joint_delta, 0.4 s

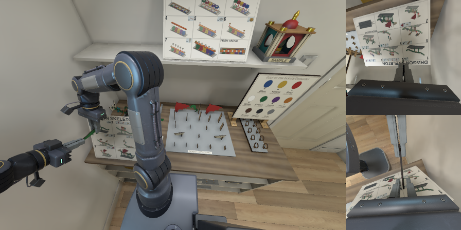R joints 33 3 5 101 3 68 75, 376 -364 286, 15 32 -93, 96 -29 6, 16. L joints -33 53 14 76 32 44 92, 398 -287 300, -21 -78 -59, 95 -29 6, 3. Torso joints 531. Base. Head -86 49. Camera -22 -79 761, 5 -65 -76, -100 -7 0

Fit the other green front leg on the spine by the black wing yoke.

R500494498484501522499503 L500500500500500500499497 B500500500 E500500
